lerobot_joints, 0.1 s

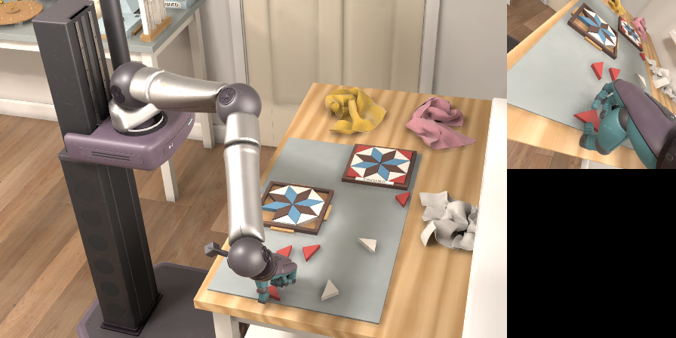R joints 20 82 -52 59 78 97 -154, 499 -297 7, 0 0 -100, 14 99 0, 15, tips 17 25 107, 17 66 108, 6 43 69, -10 41 61, -21 40 56. Torso joints 686. Base. Camera 891 -1338 1123, -30 76 -57, 94 32 -7
{"j1.pos": 20.2, "j2.pos": 81.7, "j3.pos": -52.0, "j4.pos": 58.8, "j5.pos": 77.7, "j6.pos": 96.8, "j7.pos": -154.3, "grip.pos": 15, "thumb_x.pos": 17.3, "thumb_y.pos": 25.2, "thumb_z.pos": 106.6, "index_x.pos": 17.2, "index_y.pos": 66.3, "index_z.pos": 108.3, "middle_x.pos": 6.4, "middle_y.pos": 43.2, "middle_z.pos": 68.8, "ring_x.pos": -9.7, "ring_y.pos": 40.9, "ring_z.pos": 61.3, "little_x.pos": -21.3, "little_y.pos": 39.6, "little_z.pos": 55.5, "t1.pos": 685.6, "forward.pos": 0.0, "left.pos": 0.0, "turn_left.pos": 0.0}

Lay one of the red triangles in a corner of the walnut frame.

{"j1.pos": 20.2, "j2.pos": 81.7, "j3.pos": -52.0, "j4.pos": 58.9, "j5.pos": 77.7, "j6.pos": 96.9, "j7.pos": -154.3, "grip.pos": 13, "thumb_x.pos": 17.0, "thumb_y.pos": 26.3, "thumb_z.pos": 106.0, "index_x.pos": 17.8, "index_y.pos": 63.3, "index_z.pos": 106.7, "middle_x.pos": 6.4, "middle_y.pos": 44.2, "middle_z.pos": 68.0, "ring_x.pos": -9.7, "ring_y.pos": 41.0, "ring_z.pos": 61.1, "little_x.pos": -21.4, "little_y.pos": 40.5, "little_z.pos": 55.1, "t1.pos": 685.5, "forward.pos": 0.0, "left.pos": 0.0, "turn_left.pos": 0.0}
